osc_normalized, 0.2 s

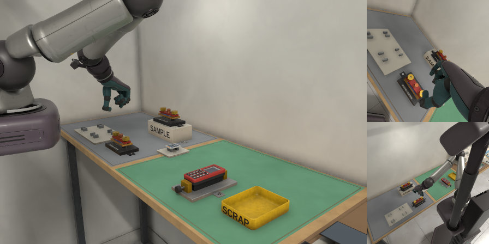R 360 248 149, 0 0 -100, 82 57 0, 29, tips 16 16 107, 16 78 108, 6 44 74, -10 40 66, -21 39 60. Base. Camera 114 -811 379, 42 87 -25, 90 -44 -1

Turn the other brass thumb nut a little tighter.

[-0.001, 0.004, 0.006, -0.002, -0.005, 0.006, 0.39, 0.000, 0.000, 0.000, 0.000, 0.000, 0.000, 0.000, 0.000, 0.000, 0.000, 0.000, 0.000, 0.000, 0.000, 0.000, 0.000, 0.000, 0.000]
